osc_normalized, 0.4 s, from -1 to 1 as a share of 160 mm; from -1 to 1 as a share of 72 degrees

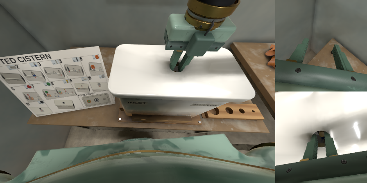R 367 -135 298, 1 1 -100, -12 -99 -1, 17. L 600 493 370, 73 37 -57, 45 -89 0, 56. Base. Camera 185 -5 504, 47 -4 -88, -8 -100 0

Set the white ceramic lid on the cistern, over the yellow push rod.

[0.000, 0.000, -0.060, 0.000, 0.000, 0.000, 0.45, 0.000, 0.000, 0.000, 0.000, 0.000, 0.000, -0.03, 0.000, 0.000, 0.000]
